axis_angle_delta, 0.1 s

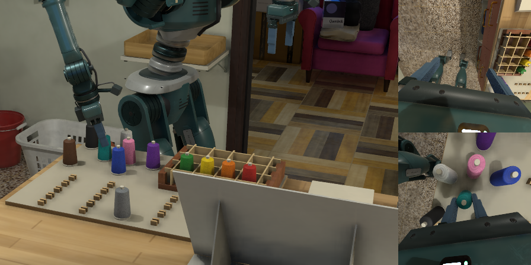R 59 -455 73, 23 21 -95, 67 -74 0, 33. L 410 -75 323, 0 0 -100, 0 -100 0, 110. Base. Camera 1154 -1819 772, -47 81 -36, 86 51 3

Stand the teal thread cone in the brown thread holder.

right position: 0.0 0.0 0.9; gripper: 0.0
base: 0.0 0.0 0.0
